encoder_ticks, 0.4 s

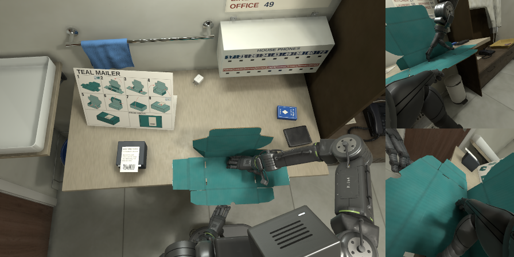R joints 81 27 -134 98 44 -16 35, 411 -62 807, -3 -10 -99, 33 94 -11, 81, tips 13 -32 89, 17 110 90, 1 111 91, -11 111 87, -26 105 70. L joints -31 35 -45 115 -34 -20 71, 192 38 773, 3 -45 -89, -95 27 -17, 81, tips 13 31 89, 18 -110 90, 4 -109 92, -11 -110 88, -26 -105 69. Torso joints 814. Base. Camera 110 182 2052, 39 -2 -92, -7 -100 -1
2966,2355,520,3161,2545,1871,2450,81,13,-32,89,17,110,90,1,111,91,-11,111,87,-26,105,70,1691,2444,1535,3353,1663,1816,2855,81,13,31,89,18,-110,90,4,-109,92,-11,-110,88,-26,-105,69,814,0,0,2048

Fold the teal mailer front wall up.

2978,2324,489,3146,2583,1867,2449,81,13,-32,89,17,110,90,2,89,99,-11,110,88,-26,105,69,1769,2512,1487,3484,1788,1680,2804,81,12,32,89,19,-110,90,3,-112,90,-11,-112,87,-26,-106,69,814,0,0,2048
